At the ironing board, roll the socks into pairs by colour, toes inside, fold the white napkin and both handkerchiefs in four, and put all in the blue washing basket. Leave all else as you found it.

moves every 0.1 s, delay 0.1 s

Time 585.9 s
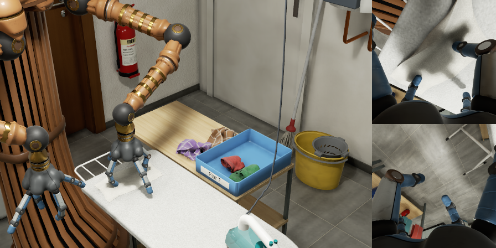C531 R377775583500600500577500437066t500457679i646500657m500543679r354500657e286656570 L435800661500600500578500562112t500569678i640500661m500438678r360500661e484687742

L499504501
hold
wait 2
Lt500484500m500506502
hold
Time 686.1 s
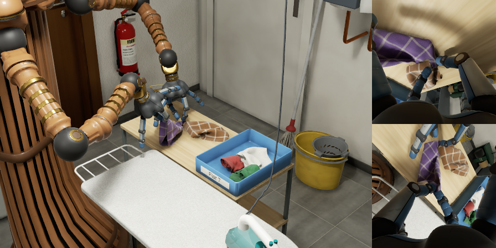C531 R466771722536582544577500436000t500493677i646500657m501510678r354500657e399718595 L485798771516597480437526573027t500523677i639500661m500476678r361500661e435692875

Lt500512501m500494500
Lt500509501m500493500
Lm500492501
hold
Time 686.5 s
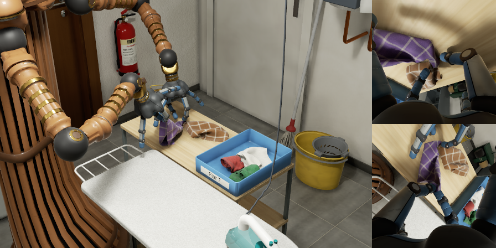C531 R466771722536582544577500436000t500493677i646500657m501510678r354500657e399718595 L485798771516597480437526573046t500534679i639500661m500469678r361500661e435692875

hold
hold
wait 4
R498496498499500500500 L499495500
R497491496 L500490501500500501500
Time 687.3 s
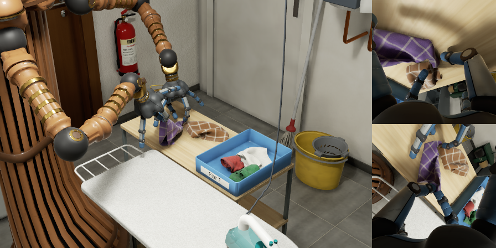C531 R466771722536582544577500436000t500493677i646500657m501510678r354500657e400718595 L485798771516597480437526573050t500535679i639500661m500466679r361500661e435692875

R496484493499500501500e506486494 L501482502500500502500
R496478489498500502500 L502475502500500503500
R495473486497500502500 L502471501500500504500
R494470484497500502500 L503468501499500504500
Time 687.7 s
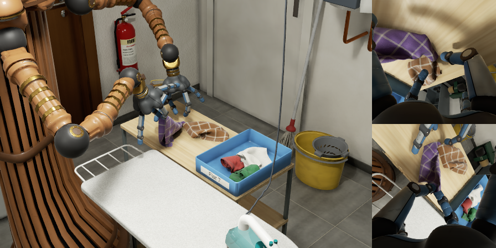C531 R465763718535584542577500436000t500493677i646500657m501510678r354500657e402711591 L485789772513597480436524573050t500535679i639500661m500466679r361500661e437684876

R494470482497500502500e505474489 L501469500499500504500
R494471481497500503500e504472488 L500471500499500505500
R494472480497499503500e503473489 L500473497498500507500
R494473478496499503500e502474489 L502474493497500510500
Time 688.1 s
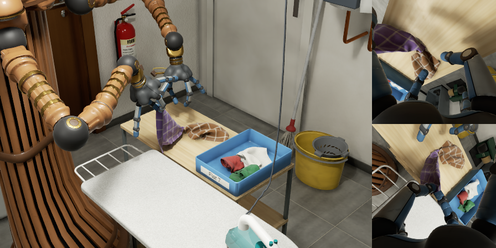C531 R463750710532587538577500436000t500493677i646500657m501510678r354500657e402700586 L486776772506597478435520573050t500535679i639500661m500465679r361500661e440674877

R494473476496500504500e500473488 L503475486496500511500
R494474475496500504500e498473488 L503476481496500511500
R494475474496500503500e496474489 L503477477496499511500
R494475473496500503500 L503478474496499511500
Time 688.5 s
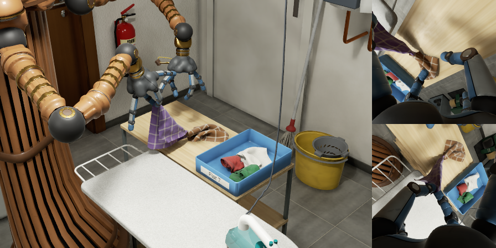C531 R460738699527590533577500436000t500493677i646500657m501510678r354500657e401688580 L487765765490596473431513572050t500535679i639500661m500465679r361500661e447670872

R494476472496500504500 L503480471496500511500e526501481
R494477473496500504500 L503482470496500511500
R494478473496500504500 L503483469496500511500
R494479474496500503500 L502486469496500511500
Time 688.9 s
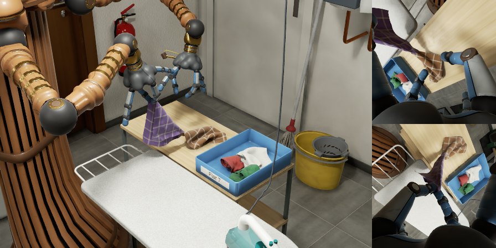C531 R458728687523593527577500436000t500493677i646500657m501510678r354500657e396679575 L488757753474591467429505570050t500535679i639500661m500465679r361500661e458672864

R494481476496500503500e492478492 L501489471495499510500
R494482477496500503500 L500491471493498508500
R494482478496500503500 L498492472492498507500e510517486
R493483478497500503500 L497492470492498507500e510518485
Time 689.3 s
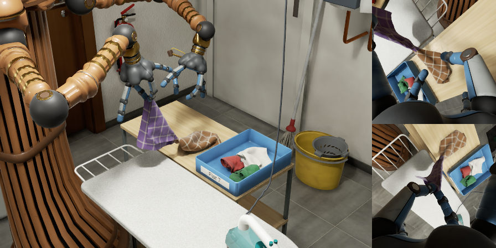C531 R455720676519596522577499436000t500493677i646500657m501510678r354500657e392670571 L489752739462583460428500569050t500535679i639500661m500465679r361500661e464678856

R493484478497500503500 L498492469492498507500e509522484
R494485478497500503500 L496494467491498507500e508522484
R494485479496500503500 L496495467491498507500
R494485480496500503500 L495495466491498507500
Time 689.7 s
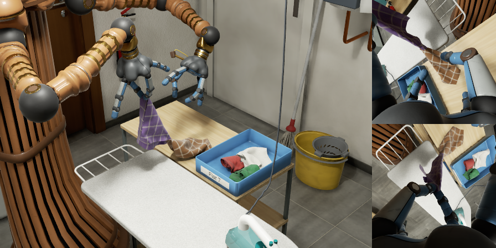C531 R453713667515597518577500436000t500493677i646500657m501510678r354500657e387663568 L487748725454573449426500567050t500535679i639500661m500465679r361500661e467687850

R494486481497500503500 L494496465491498507500
R493488482497500503500 L494496464491498507500e507524479
R494490483497500502500 L494497467492498507500e506521480
R495492485497500502500 L495499471493498505500e504520482
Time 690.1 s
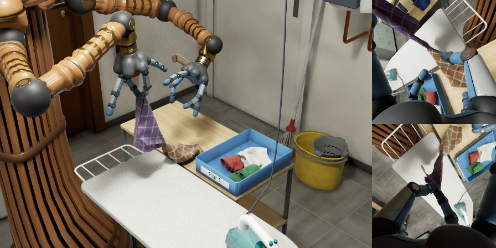C531 R450707658511599513577500437000t500493677i646500657m501510678r354500657e383659566 L485746709448560439424500565050t500535679i639500661m500465679r361500661e470697841

R496494491 L495500479495498503500
R497496495499500501500 L496499488497499502500
hold
L499499499
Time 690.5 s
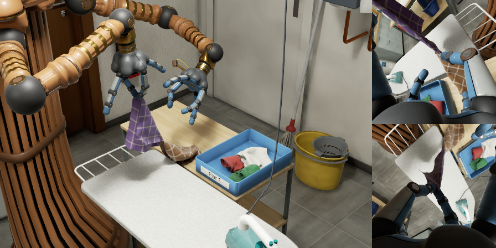C531 R449705654509599511577500437000t500493677i646500657m501510678r354500657e381657565 L484746701446553435423500564050t500535679i639500661m500465679r361500661e470701838

L499500500500499500500
hold
hold
hold
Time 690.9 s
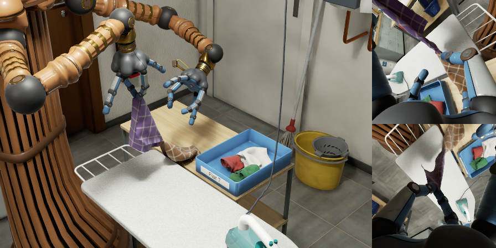C531 R449705654509599511577500436000t500493677i646500657m501510678r354500657e382657565 L484746701446553434423500563050t500535679i639500661m500465679r361500661e470701838

hold
hold
hold
hold
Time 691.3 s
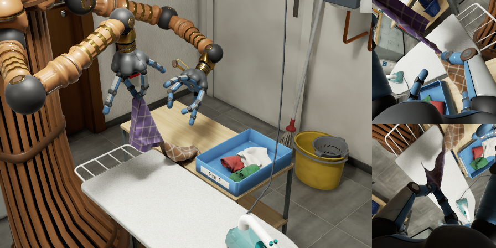C531 R449705654509599511577500436000t500493677i646500657m501510678r354500657e382657565 L484746701446553434423500563050t500535679i639500661m500465679r361500661e470701838

hold
hold
hold
hold
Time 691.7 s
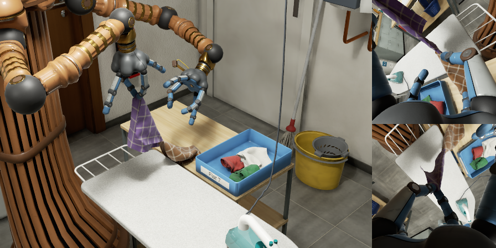C531 R449705654509599511577500436000t500493677i646500657m501510678r354500657e382657565 L484746701446553434423500563050t500535679i639500661m500465679r361500661e470701838

hold
hold
hold
hold
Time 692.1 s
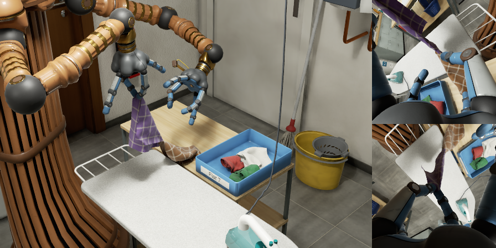C531 R449705654509599511577500436000t500493677i646500657m501510678r354500657e382657565 L484746701446553434423500563050t500535679i639500661m500465679r361500661e470701838

hold
hold
hold
hold
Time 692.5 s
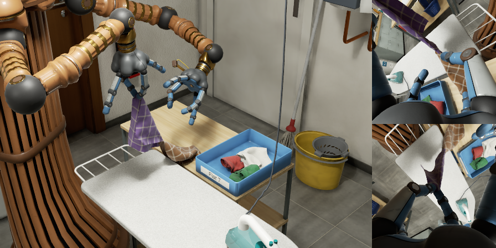C531 R449705654509599511577500436000t500493677i646500657m501510678r354500657e382657565 L484746701446553434423500563050t500535679i639500661m500465679r361500661e470701838

hold
hold
hold
L498499498500499500500
R498500500 L497499494500497500500
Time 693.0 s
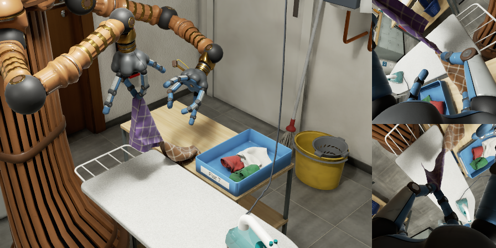C531 R449705654509599511577500436000t500493677i646500657m501510678r354500657e382657565 L484746701446553434422500563050t500535679i639500661m500465679r361500661e470701838

R497502499 L496500489501494500500
R497504498 L495500485501491499500
R497506498 L493501481501488498500e501496501
R496507498 L493502478502486499500e503493501
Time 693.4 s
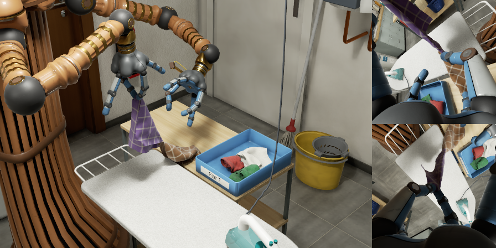C531 R448707654509599511577500436000t500493677i646500657m501510678r354500657e380658565 L482747695454554430416500554050t500535679i639500661m500465679r361500661e470701839

R496507497 L494503479502486499500e504492499
R496508497 L494504479501486498500e506489498
R496509498 L494505480501486498500e508487496
R495509497 L495505481502486499500e512482493
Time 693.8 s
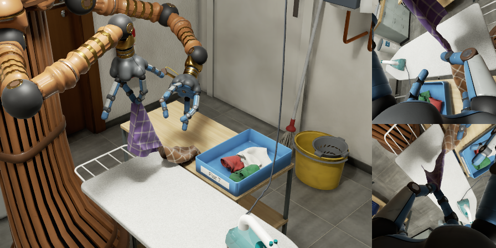C531 R447711653509599511577500437000t500493677i646500657m501510678r354500657e378661564 L480749685470557423407500536050t500535679i639500661m500465679r361500661e472695838

R495509497 L496505481502486499500
R495509497 L495506481502486499500
R495509497e494502498 L495509483502486499500
R495509497e494503498 L495511484502487499500e501519487
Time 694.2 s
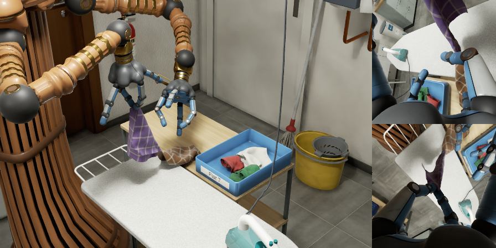C531 R446715651509599511577500436000t500493677i646500657m501510678r354500657e375663563 L479752676487560421401499516050t500535679i639500661m500465679r361500661e479687832

R495511497 L495515484502487499500
R495512496 L497518484502486499500
R495510496 L498518485502487499500e480558484
R494510497 L498518487502488499500e479553483
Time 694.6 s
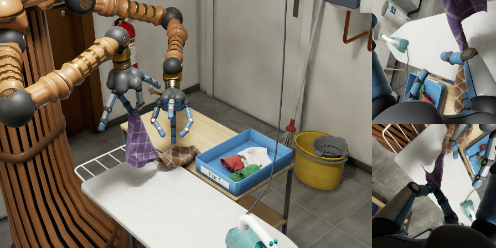C531 R444720649509599511577500436000t500493677i646500657m501510678r354500657e372667562 L478759669502562422400499497050t500535679i639500661m500465679r361500661e472709827

R495508498 L499514491502491499500e484537486
R497505499 L500508496501494499500e490522491
L500504499
hold
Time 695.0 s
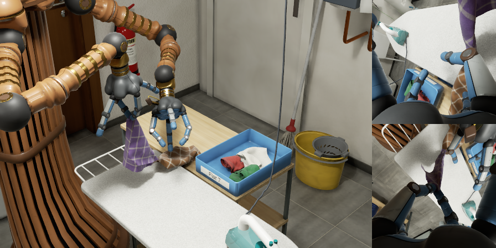C531 R442724648509599511577500436000t500493677i646500657m501510678r354500657e370669562 L478765665511564424401500486050t500535679i639500661m500465679r361500661e467720823

L500499501500499500500
hold
hold
hold
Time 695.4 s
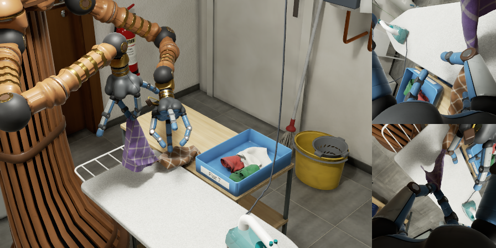C531 R443724648509599511577500436000t500493677i646500657m501510678r354500657e370668562 L479765665512564424401500485050t500535679i639500661m500465679r361500661e467721823

hold
hold
hold
hold
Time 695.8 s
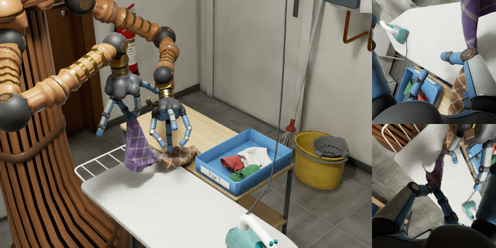C531 R443724648509599511577500436000t500493677i646500657m501510678r354500657e370668562 L479765665512564424401500485050t500535679i639500661m500465679r361500661e467721823

hold
hold
hold
hold
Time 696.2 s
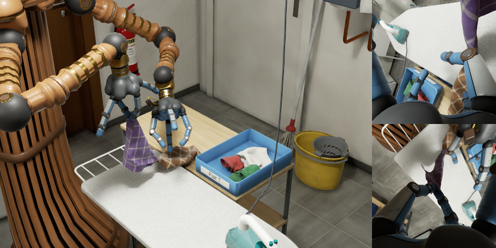C531 R443724648509599511577500436000t500493677i646500657m501510678r354500657e370668562 L479765665512564424401500485050t500535679i639500661m500465679r361500661e467721823

L498502501
L498505500
L497510499
L496513499
L497515500
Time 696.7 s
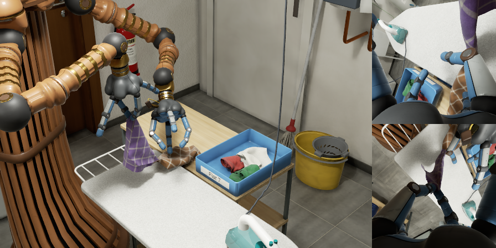C531 R443724648509599511577500436000t500493677i646500657m501510678r354500657e370668562 L478768665512564424401500485050t500535679i639500661m500465679r361500661e465724822

L497516500
L497516500e499503497
L498515500e500502497
L499511501e499503497
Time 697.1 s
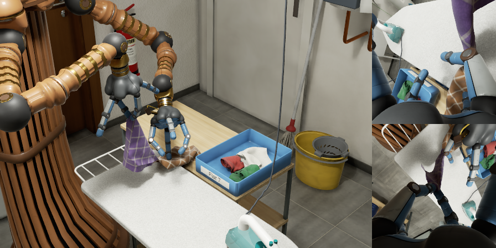C531 R442724648509599511577500436000t500493677i646500657m501510678r354500657e370668562 L477775664512564424401500485050t500535679i639500661m500465679r361500661e463726822

L499507501e499502498
Le499501498
Lr497500498
hold
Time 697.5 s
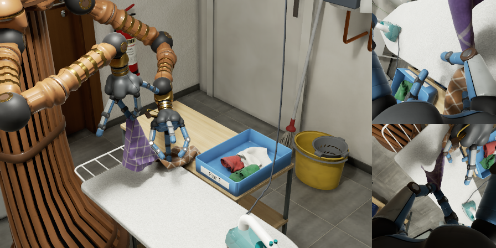C531 R442724648509599511577500436000t500493677i646500657m501510678r354500657e370668562 L477778664512565425401500485050t500535679i639500661m500465679r363500662e464726821

Lr496500498
hold
Lr495500497
R499498501 Lr494501496
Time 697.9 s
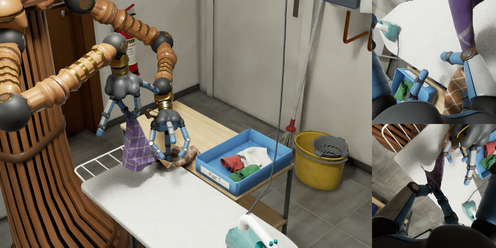C531 R442724648509599511577500436000t500493677i646500657m501510678r354500657e370668562 L477778664511566426401500485050t500535679i639500661m500465679r362500663e464726821

R499496501
R498492500 Lr495501496
R498489499 Lr496501497
R498487498 Lr498500498
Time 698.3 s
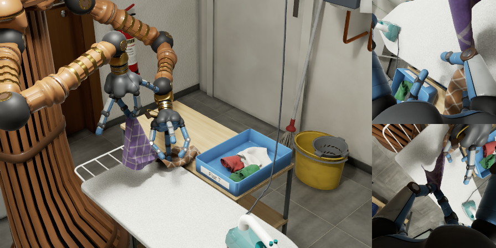C531 R442721648509599511577500436000t500493677i646500657m501510678r354500657e370667561 L477778664511566426401500485050t500535679i639500661m500465679r362500663e464725821

R498485499 Lr499500499
R498485499 Lr500500499
R498485500 Lr498500498
R499485500 Lr497500498
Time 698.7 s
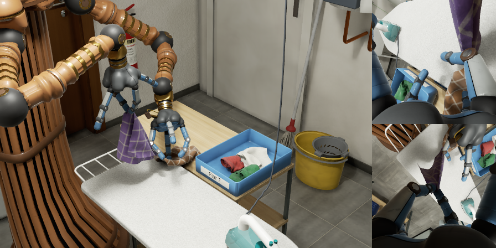C531 R441714647509599511577500436000t500493677i646500657m501510678r354500657e369664561 L477778665511566426401500485050t500535679i639500661m500465679r363500663e464726821

R500484500
R499485501 Lr497500498
R500485501
R500486501
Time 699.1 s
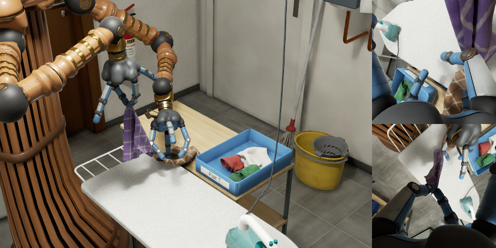C531 R442708647509599511577500437000t500492677i646500657m501510678r354500657e370660561 L477778664511566426401500485050t500535679i639500661m500465679r363500662e464725821

R500488501e501490500
R500491501e502491501
R500493501e503497501 Lr496500497
hold
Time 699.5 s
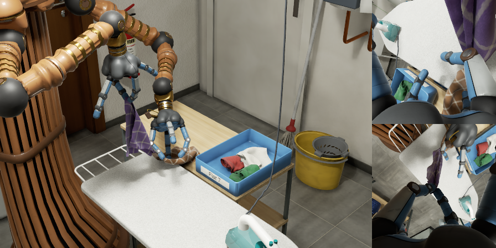C531 R442704647509599511577500436000t500492678i646500657m501510677r354500657e371657561 L477778664511566425401500485050t500535679i639500661m500465679r363500662e464726821

Lr495499497
hold
Lr495498497
Lr494498496
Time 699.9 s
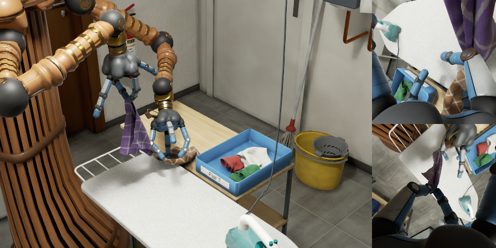C531 R442704647509599511577500436000t500492678i646500657m501510677r354500657e371657561 L477778664511566425401500485050t500535679i639500661m500465679r362500663e464726821

hold
Lr495499496
Lr496499497
Lr498499498
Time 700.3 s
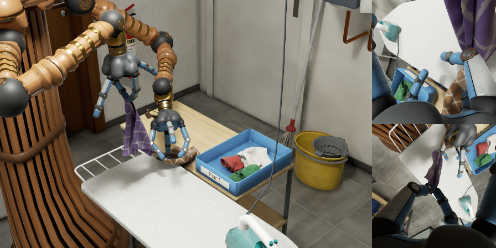C531 R442704647509599511577500436000t500492678i646500657m501510677r354500657e371657561 L477778664511566425401500485050t500535679i639500661m500465679r362500663e464726821

Lr499500498
R498497500 Lr499500499
R498496500
R498493499 Lr497500498
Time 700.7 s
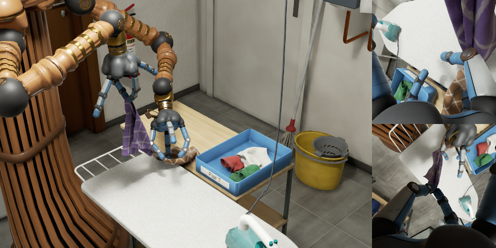C531 R442704647509599511577500436000t500492678i646500657m501510677r354500657e371657561 L477778665511566425401500485050t500535679i639500661m500465679r363500663e464726821

R497491498 Lr495500496
R496489497 Lr494500496
R496488496
R497488496 Lr495498497
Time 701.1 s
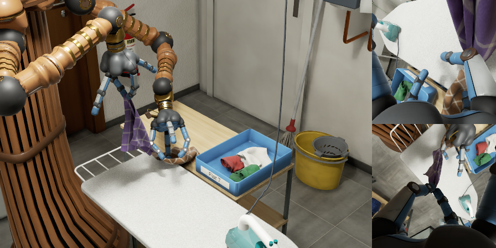C531 R441700645509599511577500436000t500491678i646500657m501510677r354500657e369655561 L477778664511565425401499485050t500535679i639500661m500465679r363501663e464726821

R497488497 Lr494498496
R497490498 Lr493496495
R497492499
R498494500 Lr494496495
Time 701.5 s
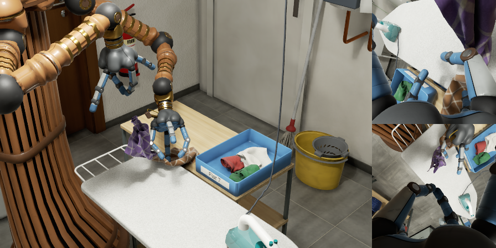C531 R440696644509599511577500436000t500493677i646500657m501508677r354500657e368653561 L477778664511565425401499484050t500535679i639500661m500465679r364500664e464726821

hold
R500500501 Lr495497496
hold
Lr493498495
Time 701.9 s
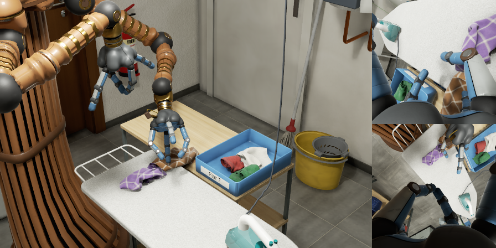C531 R440696644509599511577500436000t500493677i646500657m501508677r354500657e368653561 L476778664511565425401499484050t500535679i639500661m500465679r364500663e464726821

hold
hold
R500499502 Lr493499495
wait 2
R499500502 Lr493499495
hold
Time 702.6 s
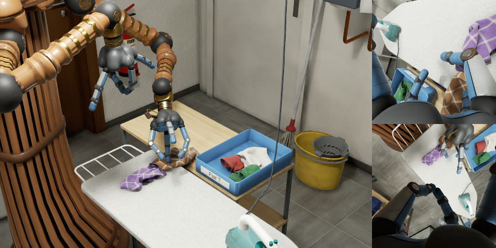C531 R440696644509599511577500436000t500493677i646500657m501508677r354500657e368653561 L477778664511565425401499484050t500535679i639500661m500465679r364500663e464726821

R499501502t500492502m499506502 Lr493498495
R500505502500499500500t500487502m499512502 L502499501499500499500
R500512502500496502500t500485502m499517502 L503495500r493497495
R500524502500493503500t500482500m499519501e505513501 L503487499500498500500r497499497
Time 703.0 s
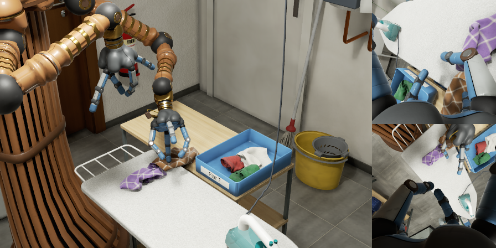C531 R440699644507599511579501439017t500482679i646500657m500518678r354500657e369655561 L477777664512566425401500484050t500535679i639500661m500465679r358498659e464726821

R500534503501491504500t500481500m500520501 L504482499503497500500r501501500
R500539504501489504500t500483500m500517501 L504484499505496501500r502502501
R500541505500487503500t500490500 L503489501505495502500
R499539506498485499500 L503495505507495505500r500501500
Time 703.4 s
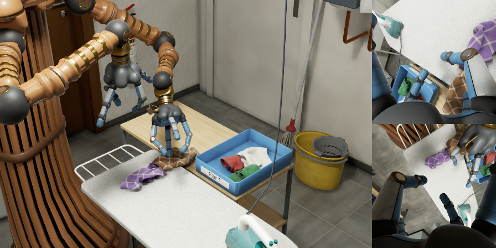C531 R441716645499599513588507453057t500461679i646500657m500538679r354500657e372666562 L480771664515571431403499478050t500535679i639500661m500465679r360500660e467724817

R499536507496484495500e504519503 L502500510508496507500
R498533507496483494500e501517502 L501503514509496508500
R498531508497483494500e500517502 L501505517509495508500
R499530508497484493500e500517503 L500507519509495508500
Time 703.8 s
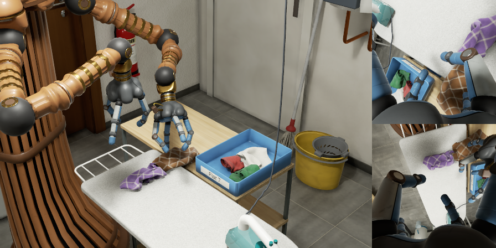C531 R441732648504600508597498477060t500460679i646500657m500540679r354500657e372674563 L481773670511581442405491470050t500535679i639500661m500465679r360500660e471720815

R499530508496484493500e501516503 L500508521509496508500
R499529508496484494500e502513503 L500507522509496508500
R499529509497484494500e499514502 L499508521509495508500
R499530509497483493500e499513503 L498508519510495508500
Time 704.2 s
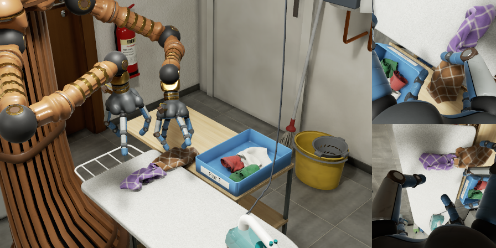C531 R441746651511599505599489503060t500460679i646500657m500540679r354500657e372680564 L481777679504588454409484462050t500535679i639500661m500465679r360500660e473716816

R500530508497483493500 L497507517510496509500
R500530508499484494500 L497505514508496509500
R500531508501484494500 L497505512507495510500e506494493
R502532508502484494500 L496505511507495510500
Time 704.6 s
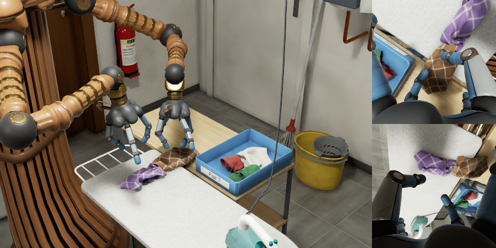C531 R442760655519598507594480529060t500460679i646500657m500540679r354500657e370687565 L479780686494594465415477453050t500535679i639500661m500465679r360500660e475714815

R502532508503483494500 L496504510507495510500
R503532508503483494500e489512501 L496504510506495511500
R504531508503484494500e491510501 L497504509506495510500
R504527508503486495500e494510502 L497503508505496509500
